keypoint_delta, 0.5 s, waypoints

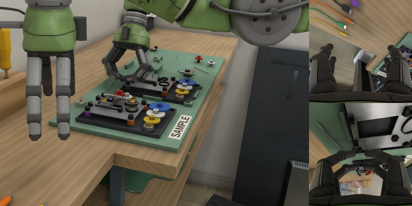R -58 331 885, -11 91 -39, 93 -5 -38, 16, tips 18 -17 131, 18 16 131, -18 14 130, -18 -14 130. L -136 231 498, 0 100 0, -15 0 99, 126, tips 18 74 147, 18 -74 147, -18 -74 147, -18 74 147. Base. Camera 374, 2 40 92, 100 -6 0

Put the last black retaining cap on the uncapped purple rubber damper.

R503485505491501506497500499t500499500i500501500m500504501r500497501 L500500500 B500500500
